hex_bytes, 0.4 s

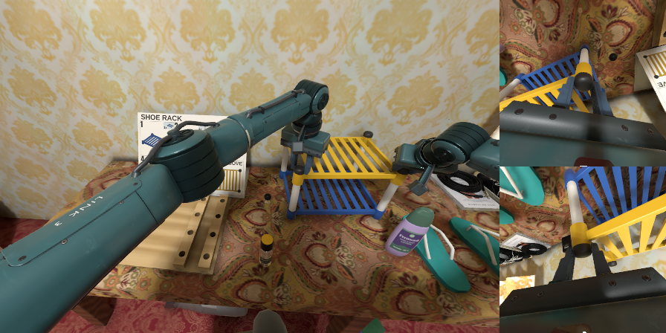R 438 350 454, 23 76 61, -93 -1 37, 30. L 146 349 460, 8 99 11, -80 0 59, 30. Base. Camera 563, 0 60 80, 100 0 0

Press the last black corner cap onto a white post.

800800800800800800FF18007FE7E7800800800FFF800800800
